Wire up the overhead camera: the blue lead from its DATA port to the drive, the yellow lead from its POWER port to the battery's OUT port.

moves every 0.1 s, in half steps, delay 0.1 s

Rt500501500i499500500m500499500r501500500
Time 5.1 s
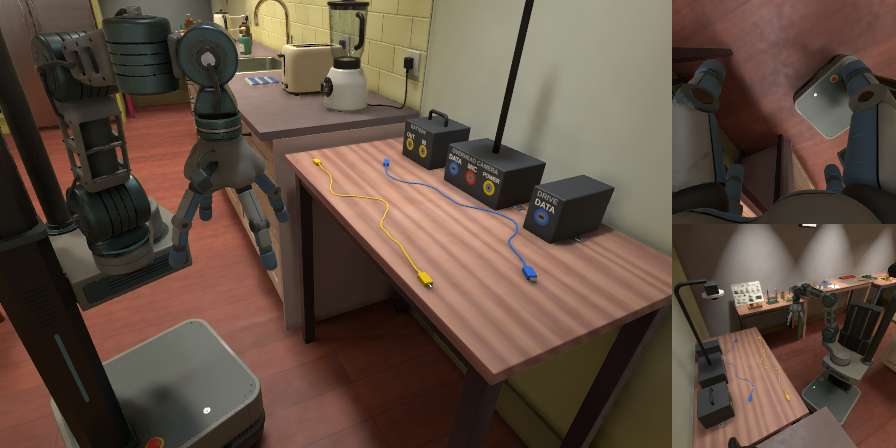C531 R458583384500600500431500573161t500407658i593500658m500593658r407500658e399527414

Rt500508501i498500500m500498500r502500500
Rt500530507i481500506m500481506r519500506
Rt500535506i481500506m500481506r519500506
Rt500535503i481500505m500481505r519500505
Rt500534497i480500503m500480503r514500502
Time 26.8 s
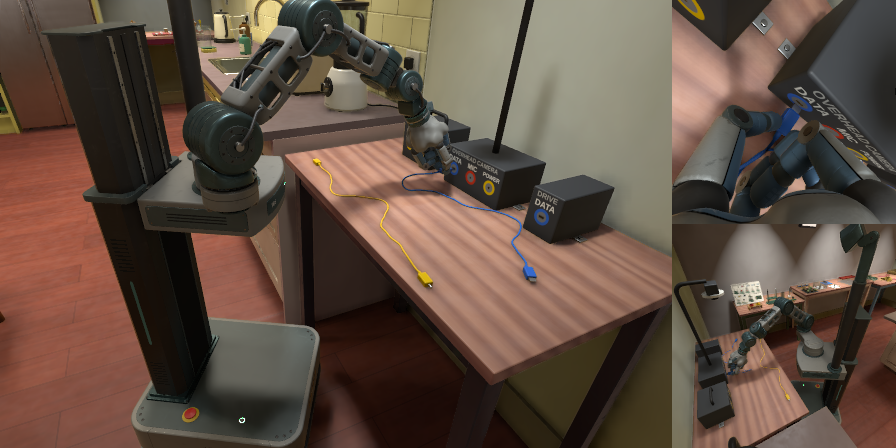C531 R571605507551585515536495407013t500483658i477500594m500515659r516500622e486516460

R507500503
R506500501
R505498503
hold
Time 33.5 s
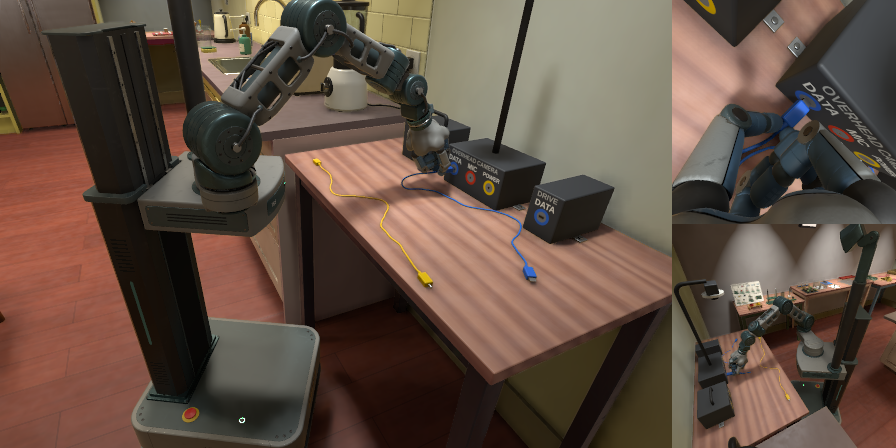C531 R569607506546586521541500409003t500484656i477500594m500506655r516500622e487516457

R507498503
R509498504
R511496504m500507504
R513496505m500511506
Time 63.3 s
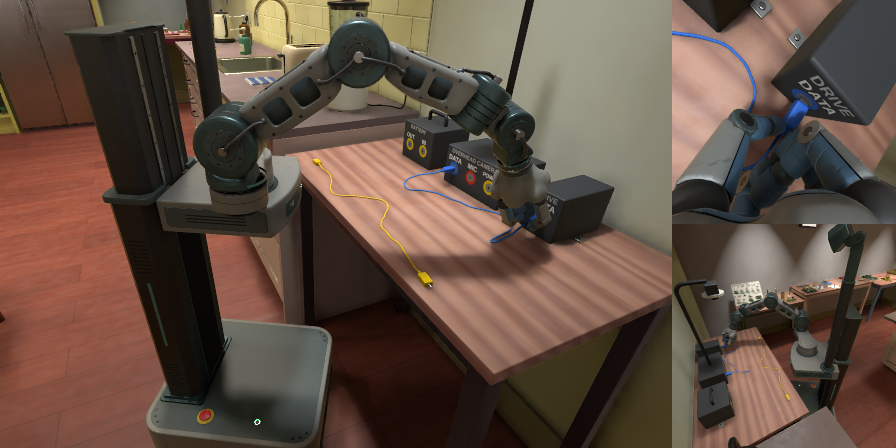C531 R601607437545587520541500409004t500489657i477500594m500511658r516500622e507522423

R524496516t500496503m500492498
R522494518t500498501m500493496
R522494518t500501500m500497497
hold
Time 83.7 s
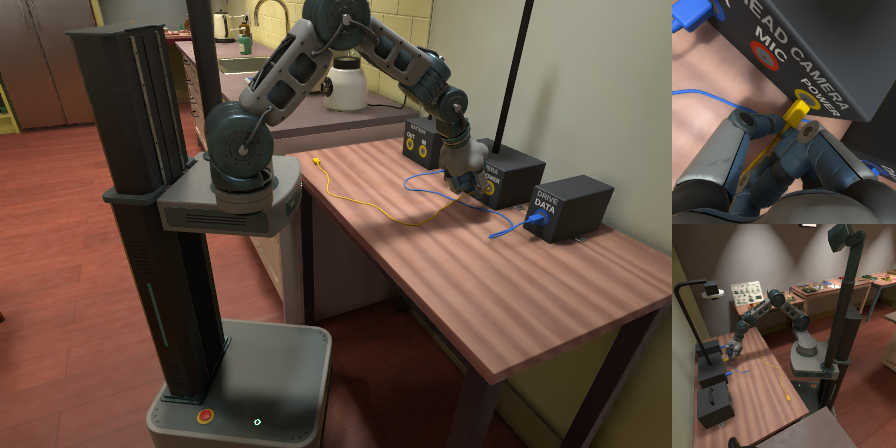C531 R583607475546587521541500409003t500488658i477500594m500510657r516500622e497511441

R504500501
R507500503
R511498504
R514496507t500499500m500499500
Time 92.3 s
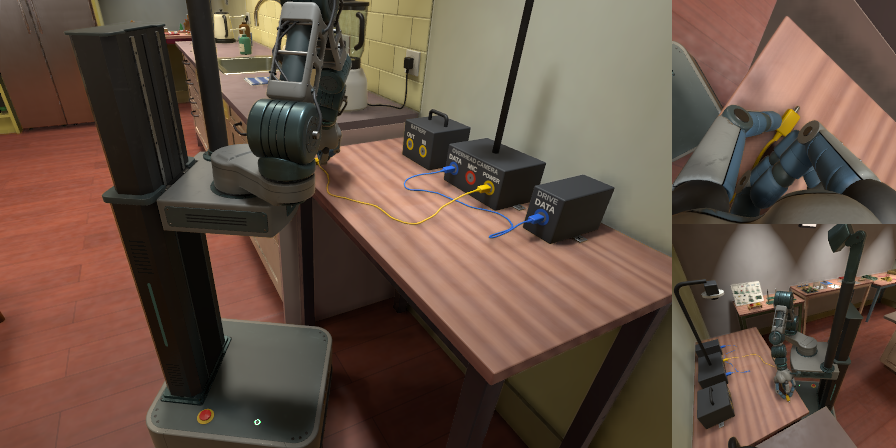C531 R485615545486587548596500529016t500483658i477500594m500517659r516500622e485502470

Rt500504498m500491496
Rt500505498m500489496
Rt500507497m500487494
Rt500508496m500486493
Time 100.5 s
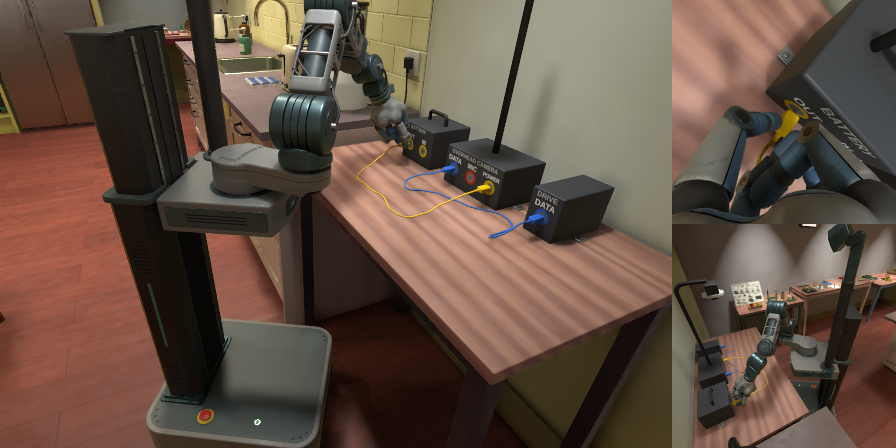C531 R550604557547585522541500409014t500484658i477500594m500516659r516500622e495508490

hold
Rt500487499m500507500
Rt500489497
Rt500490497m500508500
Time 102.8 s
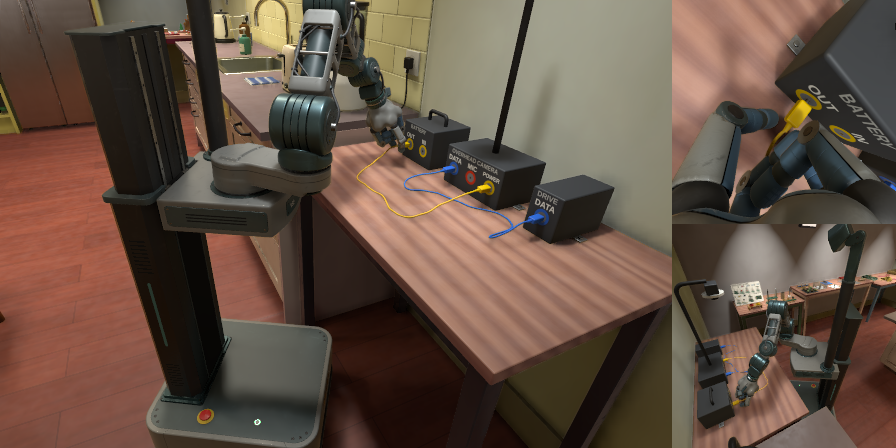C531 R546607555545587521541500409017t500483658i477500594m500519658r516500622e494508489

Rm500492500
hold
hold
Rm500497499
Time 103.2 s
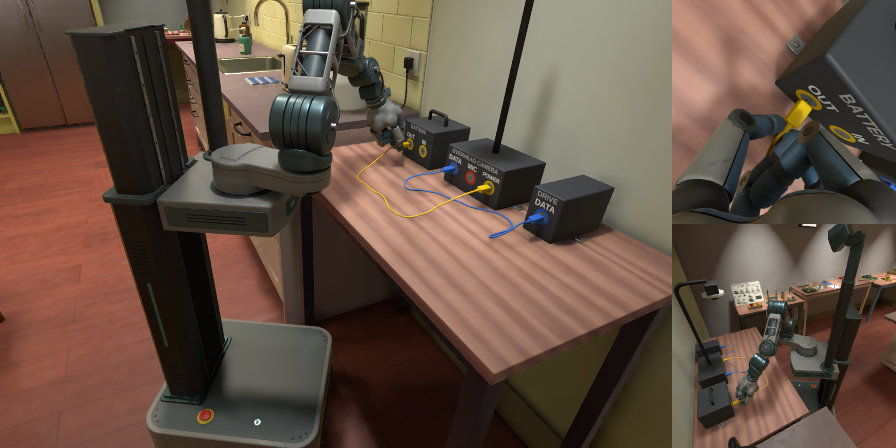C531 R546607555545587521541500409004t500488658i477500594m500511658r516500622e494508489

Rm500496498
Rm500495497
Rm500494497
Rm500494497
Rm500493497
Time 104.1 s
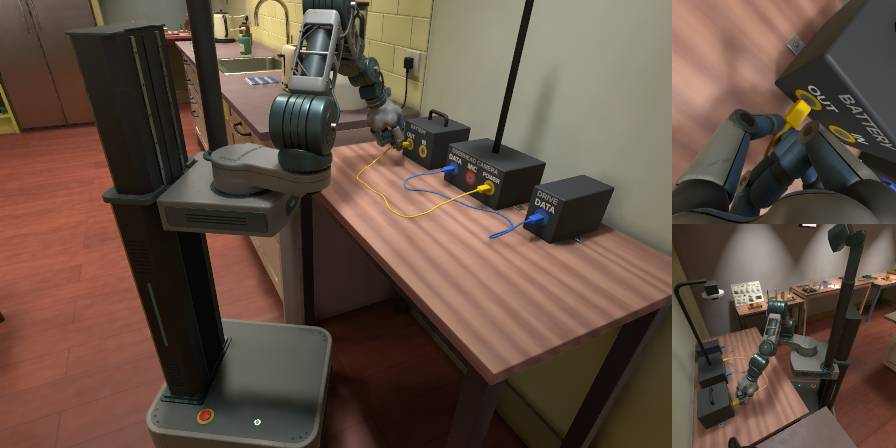C531 R546606555545587521541500409002t500488658i477500594m500509657r516500622e494508489

R513498505t500504497m500496497
R518498507500500498500
R520498508
R522498508t500500501m500501501
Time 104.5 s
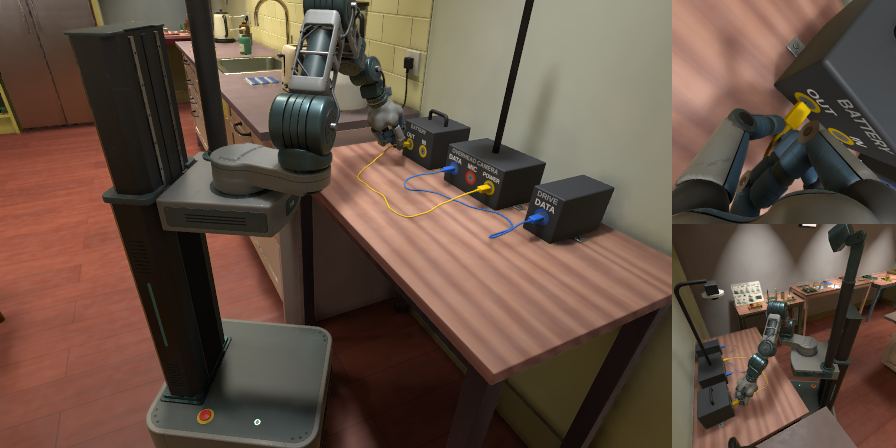C531 R547606556545587520542499409002t500489657i477500594m500509656r516500622e495508490

R524498509m500501502
Rt500499502m500500502
hold
R518496507m500499501
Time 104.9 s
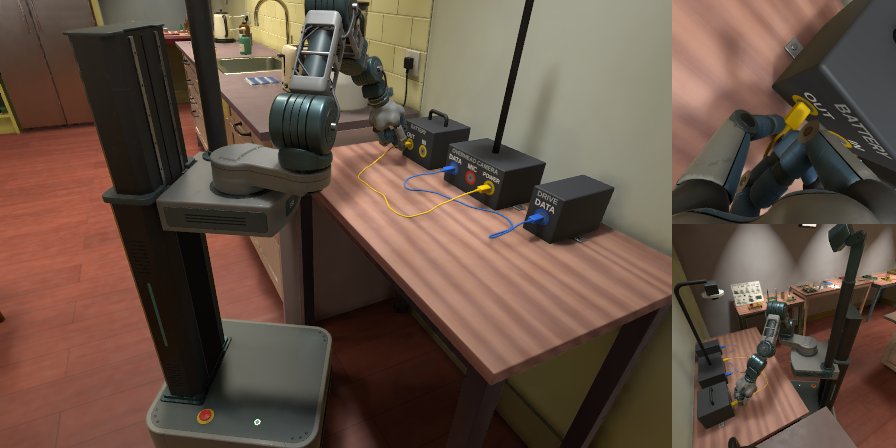C531 R548606556545587520542499409003t500488659i477500594m500510658r516500622e495509491

Rt500499499m500498500
hold
R509498504
R502496502
R502496502
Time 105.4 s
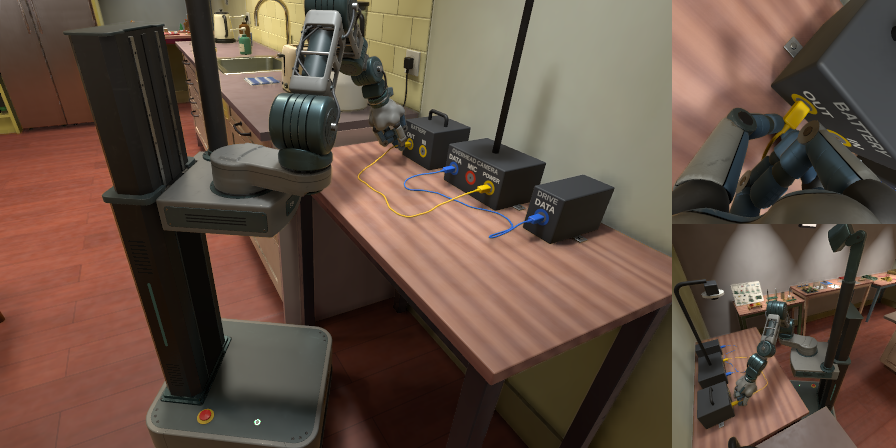C531 R548606556545587520541499409003t500487658i477500594m500509658r516500622e495508490

R502498502t500503499m500501498
Rt500504499m500505499
Rt500505499m500506500
Rt500494500m500508500
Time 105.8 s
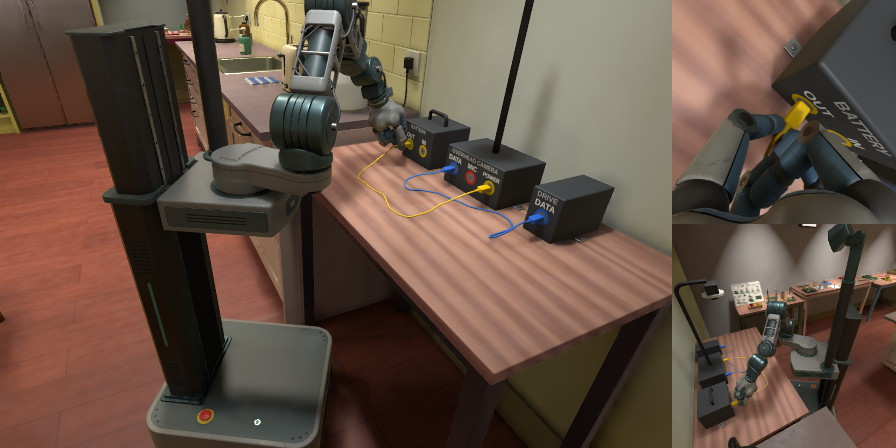C531 R548606556545587520542500409005t500489658i477500594m500512657r516500622e495508490

Rt500489498m500508500
Rm500508500
Rt500489497m500507500
Rt500493500
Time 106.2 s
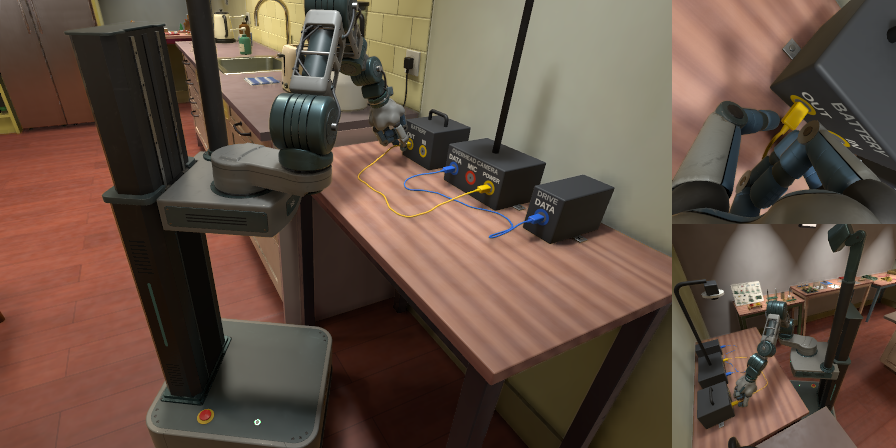C531 R548606556546587521541500409025t500477655i477500594m500521657r516500622e495508490

Rt500497502
Rt500501502
Rt500502501
hold
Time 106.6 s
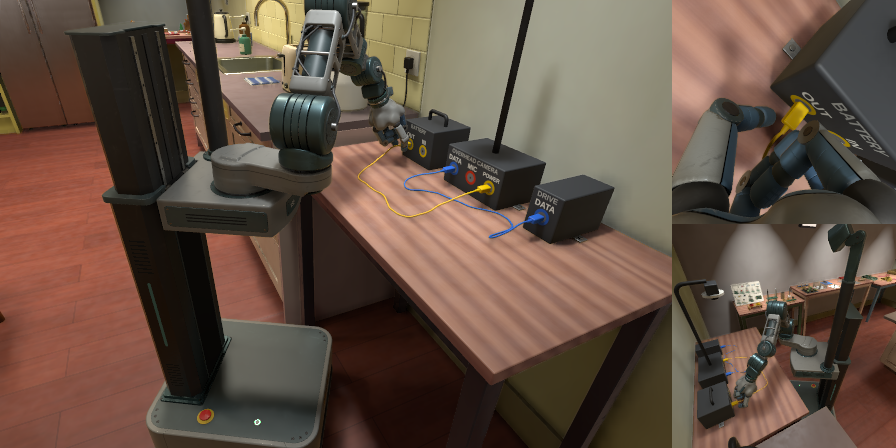C531 R548606556546587521541500409030t500475657i477500594m500524657r516500622e495508490

hold
R489492494
R475480489
R453462479
R437450472
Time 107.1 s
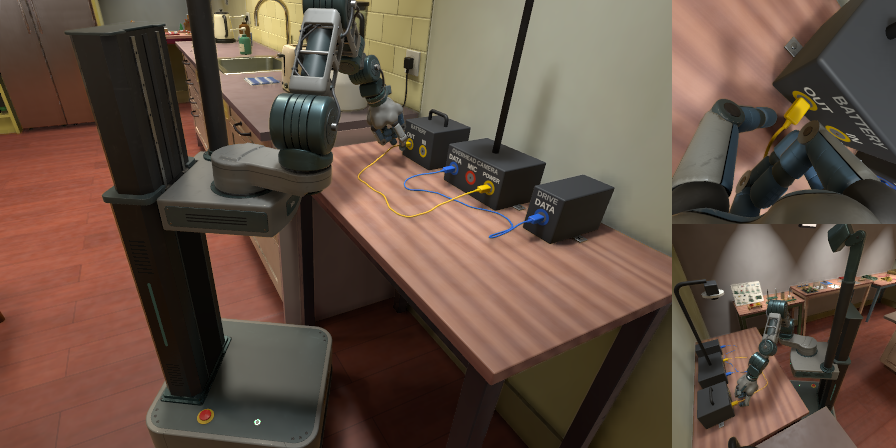C531 R545603554546587521541500409030t500475657i477500594m500524657r516500622e491505486

R431442469
R435440470
R451454477
R468470484
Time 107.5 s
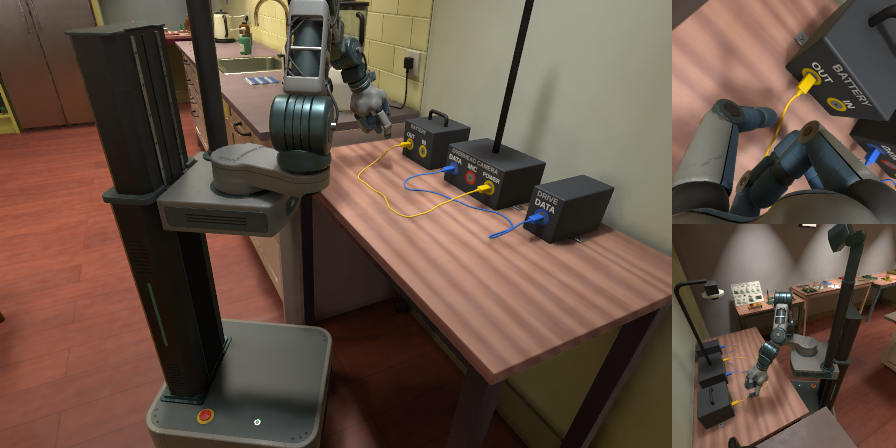C531 R531591548546586521542500409030t500475657i477500594m500524657r516500622e484498475

R486486493
hold
hold
hold
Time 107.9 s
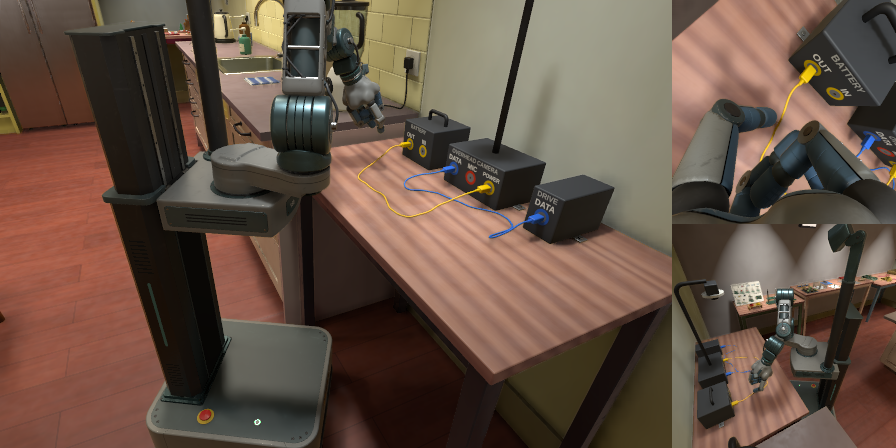C531 R528588547546587521541500409030t500475657i477500594m500524657r516500622e484498474

hold
hold
hold
hold
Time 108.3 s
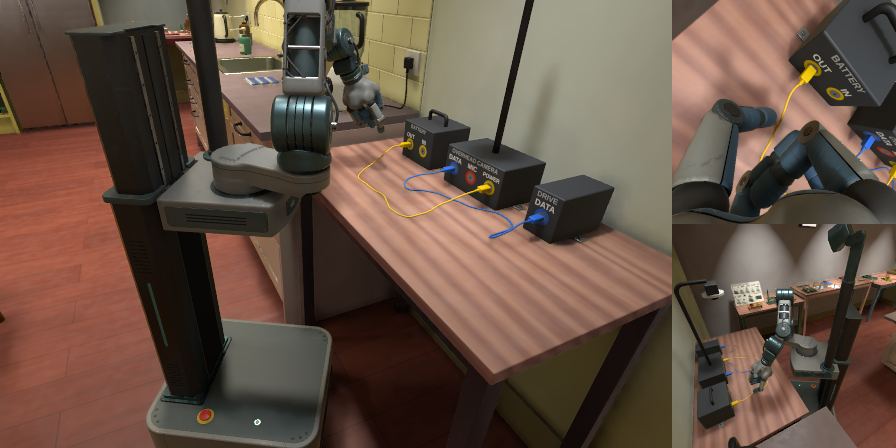C531 R528588547546587521541500409030t500475657i477500594m500524657r516500622e484498474

hold
hold
hold
hold
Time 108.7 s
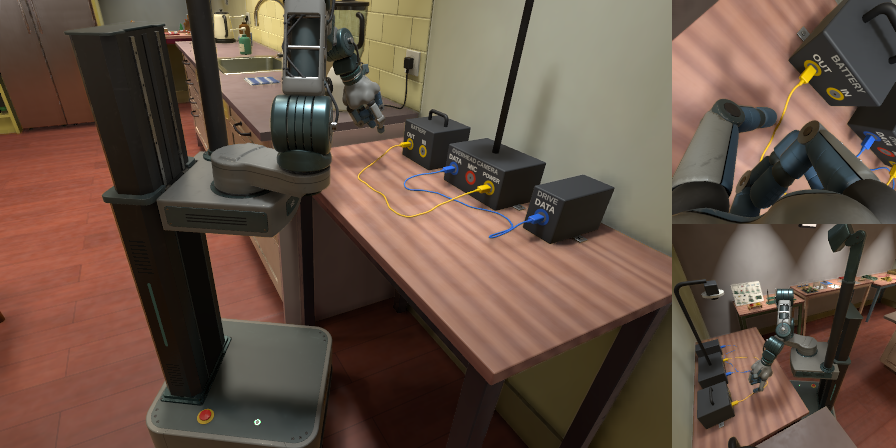C531 R528588547546587521541500409030t500475657i477500594m500524657r516500622e484498474

done
